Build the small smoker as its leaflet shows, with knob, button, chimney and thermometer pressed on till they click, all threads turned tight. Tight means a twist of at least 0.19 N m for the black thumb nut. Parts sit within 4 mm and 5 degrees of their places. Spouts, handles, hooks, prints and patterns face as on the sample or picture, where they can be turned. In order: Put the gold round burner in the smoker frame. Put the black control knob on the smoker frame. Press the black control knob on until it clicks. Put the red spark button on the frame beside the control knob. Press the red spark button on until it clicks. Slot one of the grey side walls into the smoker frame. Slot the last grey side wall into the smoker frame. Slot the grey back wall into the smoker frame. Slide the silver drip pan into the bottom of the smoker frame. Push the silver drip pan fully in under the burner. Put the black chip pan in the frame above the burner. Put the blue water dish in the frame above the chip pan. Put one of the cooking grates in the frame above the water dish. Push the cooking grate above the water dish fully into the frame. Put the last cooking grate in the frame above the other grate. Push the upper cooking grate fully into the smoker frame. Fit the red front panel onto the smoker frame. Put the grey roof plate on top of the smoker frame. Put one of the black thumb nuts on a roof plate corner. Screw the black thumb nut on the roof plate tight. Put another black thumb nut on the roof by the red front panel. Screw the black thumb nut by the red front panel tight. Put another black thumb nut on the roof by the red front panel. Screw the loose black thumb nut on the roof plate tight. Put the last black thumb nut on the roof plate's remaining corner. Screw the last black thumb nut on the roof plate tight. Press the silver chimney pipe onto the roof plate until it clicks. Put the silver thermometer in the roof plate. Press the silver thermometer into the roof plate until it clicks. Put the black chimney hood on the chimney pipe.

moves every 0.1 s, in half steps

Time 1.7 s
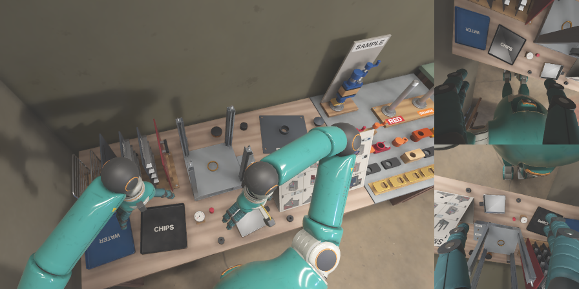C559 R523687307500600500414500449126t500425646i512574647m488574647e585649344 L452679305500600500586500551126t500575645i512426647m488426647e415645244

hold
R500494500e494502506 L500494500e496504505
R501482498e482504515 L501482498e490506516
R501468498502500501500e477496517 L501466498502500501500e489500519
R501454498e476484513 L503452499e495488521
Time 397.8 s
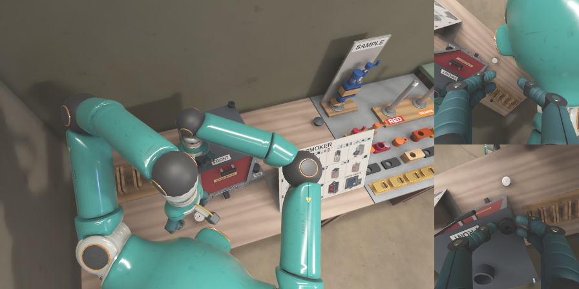C559 R484692347500600500401500488032t500475646i512524647m488524646e553644319 L484653293500600500439500421035t500527646i512475647m488475647e428616339

R498500501502386499500
R499502503500388500500e497518506
R499500503500390500500t500505500i500496500m500496500
R500500500500404500500i500495500m500495500
R500500500499424498500t500505500i500495500
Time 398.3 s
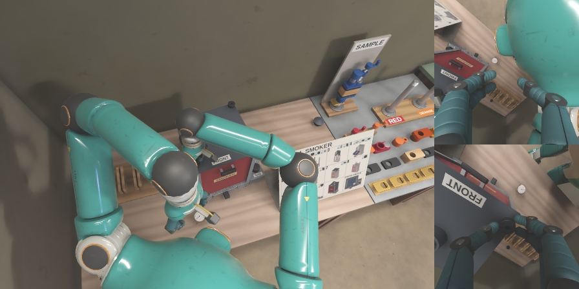C559 R484692347500600500453500412024t500479646i512520647m488520646e552649320 L484653293500600500439500421035t500527646i512475647m488475647e428616339

R500500500500448500500t500501500i500499500m500499500
R498500501500468500500t500507498i500496499m500496499
R499500498500494500500t500511496i500493498m500493498e497492499
R499500498500518500500
R499500498500542500500t500511496i500492498m500493498
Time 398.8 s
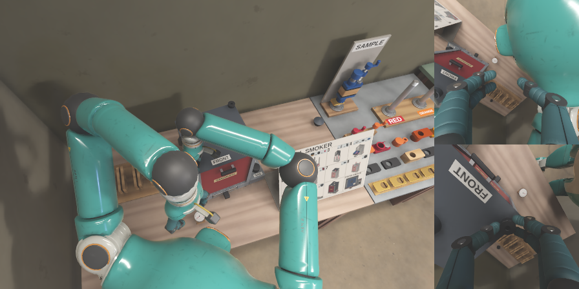C559 R484692347500600500461500408019t500481645i512517646m488518646e552649320 L484653294500600500439500421035t500527646i512475647m488475647e428616339

R499500498500562500500i500493498
R499500498500586500500t500511496
R499500498500604500500
R499500498500612500500e505480493
R499500498500612500500t500510496i500495498m500494498
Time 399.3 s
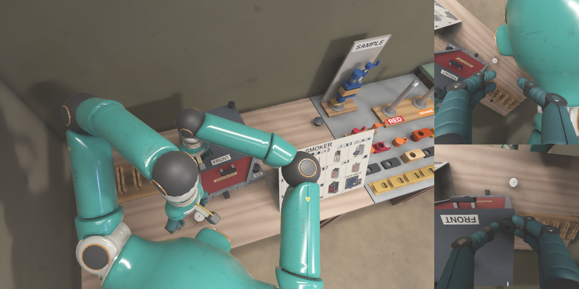C559 R484692347500600500405500470019t500481645i512517646m488518646e552646319 L484653293500600500439500421035t500527646i512475647m488475647e428616339

R499500498500612500500t500508498i500496499m500496499
R499500498500614500500t500506498i500497499m500497499e500478493
R498500501500614500500
R500500500500612500500i500498499
R500500500500612500500
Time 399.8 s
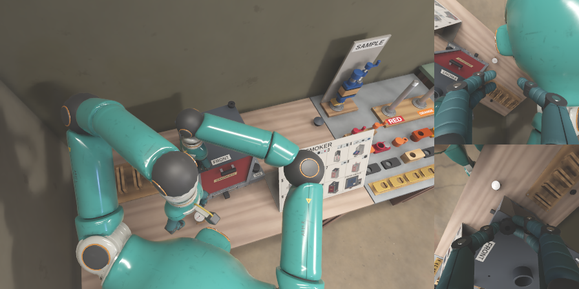C559 R484692346501600500419500559020t500481645i512517646m488518646e553641318 L484653293500600500439500421035t500527646i512475647m488475647e428616339

R498500501500614500500e498476489
R498500501500614500500t500507498i500496499m500496499
R498500501502612499500t500508498m500495499
R498500501500612500500e494476490
R498500501500614500500i500496499
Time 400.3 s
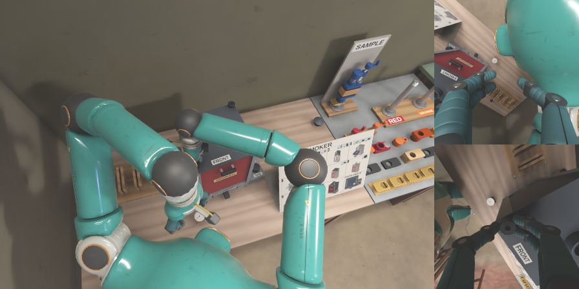C559 R484692346501600500520500598020t500481646i512518646m488518646e551635315 L484653293500600500439500421035t500527646i512475647m488475647e428616339

R501500502500614500500t500507498
R501500502500612500500t500506498i500497499m500496499e495474487
R501500502500612500500t500505498i500498499m500497499
R500500500502610499500
R500500500502596499500t500504498m500498499e492474486
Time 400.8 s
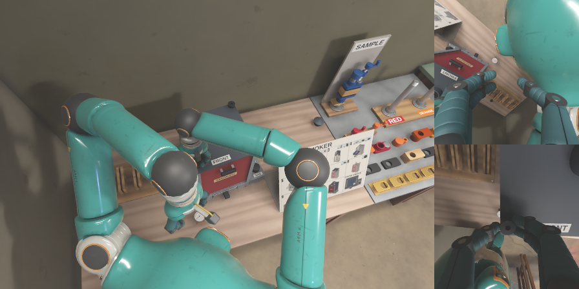C559 R484692347501600501590499543020t500481646i512518646m488519646e549629312 L484653293500600500439500421035t500527646i512475647m488475647e428616339

R500500500500578500500t500503499i500499500
R500500500500554500500t500501500m500499500
R500502500500532500500t500499500i500501500m500501500
R500500500500514500500t500498500i500502500m500502500
Rt500497500i500504500m500503500
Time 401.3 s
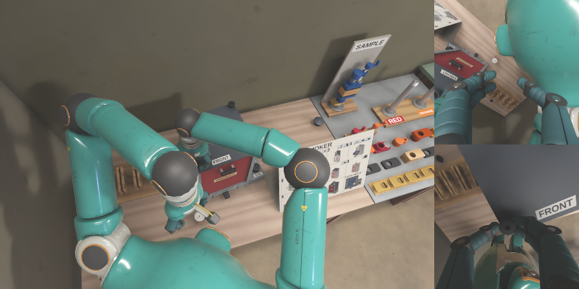C559 R484692347501600500600499500024t500479646i512519646m488520646e548625310 L484653293500600500439500421035t500527646i512475647m488475647e428615339

Rt500496500i500505500m500504500
Rt500496500
hold
hold
R500500500500492500500
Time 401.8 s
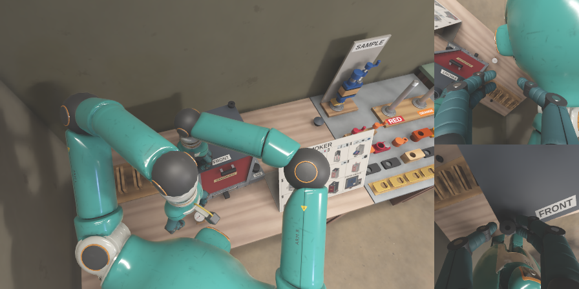C559 R484692347501600501600499500032t500475646i512524646m488524646e548625310 L484653293500600500439500421035t500527646i512475647m488475647e428615339

R500500500500478500500
R500500500500458500500e504506502
R500500500500436500500
R502500499500414500500
R502498499500398500500e513522511
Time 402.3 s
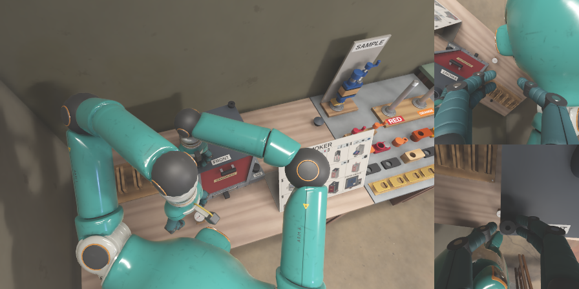C559 R484692347501600501584499554032t500475646i512524646m488524646e550629312 L484653293500600500439500421035t500527646i512475647m488475647e428616339

R502502499500390500500
R500502500500386500500
R500502500500386500500e509524511
R502500499500388500500
R502500499499388498500
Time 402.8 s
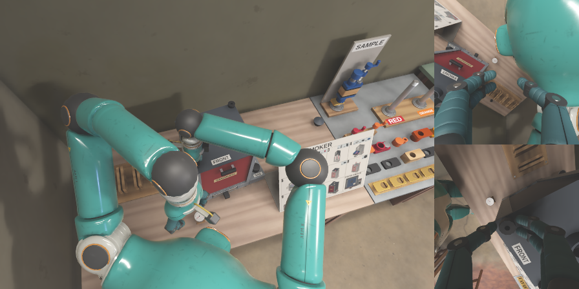C559 R484692346500600501497499600032t500475646i512524646m488524646e552635315 L484653293500600500439500421035t500527646i512475647m488475647e428616339

R500500500499388498500e502524511
R501500502500388500500
R501500502500386500500
R500500500500386500500e502522508
R500500500500388500500
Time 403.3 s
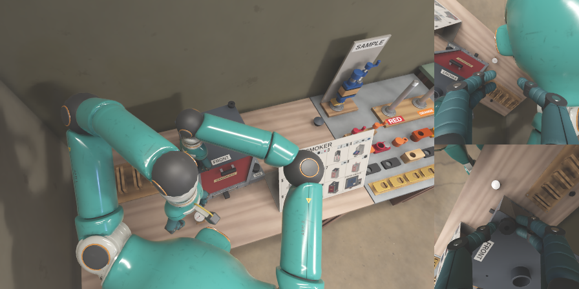C559 R484692347500600501418500557032t500475646i512524646m488524646e553642318 L484653293500600500439500421035t500527646i512475647m488475647e428616339

R500500500500388500500e499514505
R501502502499388498500
R501500502500388500500
R500502500500388500500e497516506
R498500501500386500500
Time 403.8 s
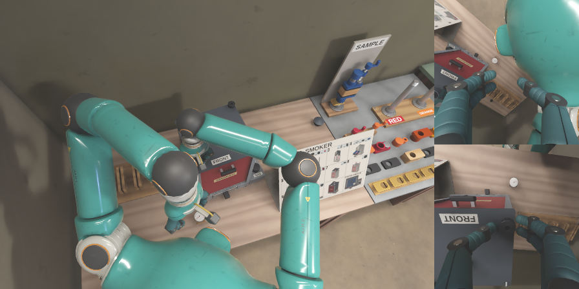C559 R484693347500600500414501449032t500475646i512524646m488524646e553647320 L484653293500600500439500421035t500527646i512475647m488475647e428616339

R498498501500388500500t500505500i500496500m500496500
R498500501500404500500t500506500m500495500
R500500500500424500500t500506500i500496500e499508503
R500502500500448500500t500503499
R500500500502470499500t500511496i500493498m500493498
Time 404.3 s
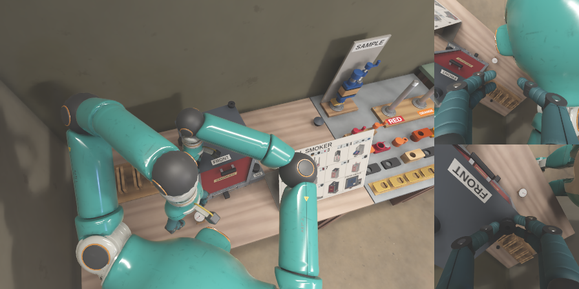C559 R484693347500600500465500406022t500480646i512520646m488519646e552650321 L484653294500600500439500421035t500527646i512475647m488475647e428616339

R500500500502494499500t500513495i500491497m500492497
R499500498500516500500t500512495m500492497
R499498498500542500500t500512495i500491497m500491497
R499498498500564500500t500512496i500492498m500492498
R499498498500586500500e501484495
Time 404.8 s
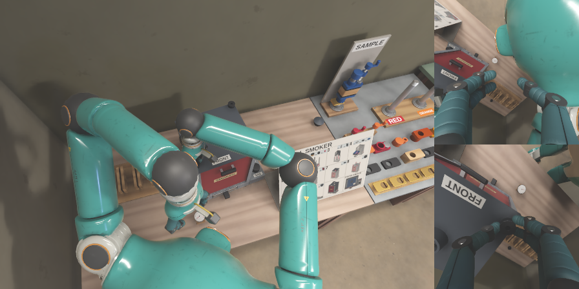C559 R484693347501600500439501421018t500482645i512517646m488517646e552650321 L484653294500600500439500421035t500527646i512475647m488475647e428616339

R499498498500602500500t500511496i500493498m500493498
R499498498500612500500t500510496i500494498m500494498
R499500498501614502500t500509497i500496499m500495499e503480494
R499500498501612502500t500507497m500496499
R499500498500612500500t500506498i500497499m500497499
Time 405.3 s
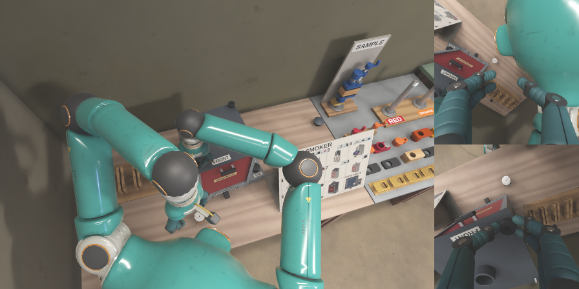C559 R484693347501600501401501511018t500482645i512517646m488517646e553645319 L484653293500600500439500421035t500527646i512475647m488475647e428616339

R497500499498614501500i500498499m500497499e500480493
R498500501500614500500t500505498
R500500500500612500500m500498499
R498498501500612500500t500506498
R498500501500614500500t500507498i500497499m500496499e497472488
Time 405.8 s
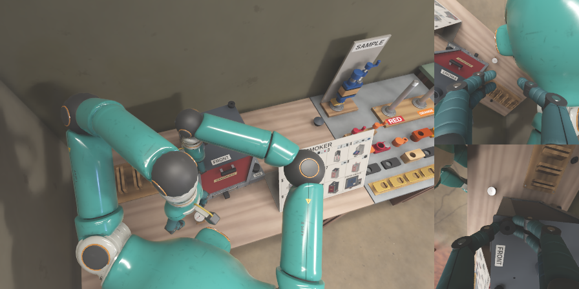C559 R484693346501600500459500591019t500482645i512518646m488518646e552640317 L484653293500600500439500421035t500527646i512475647m488475647e428616339

R498500501500614500500t500509497i500495499m500495498
R498500501500612500500
R498500501500612500500
R498500501502614499500t500508497m500495499e494470485
R498500501502614499500i500496499m500496499
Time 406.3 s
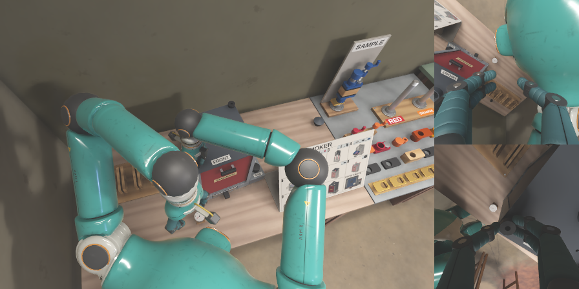C559 R484693347501600501558499582018t500482645i512517646m488518646e551633314 L484653294500600500439500421035t500527646i512475647m488475647e428616339

R500500500500612500500t500507498
R501500502501610502500t500506498i500496499
R501500502500596500500
R500500500500578500500t500504498i500498499m500497499e491478489
R500500500500554500500t500502500i500499500m500499500
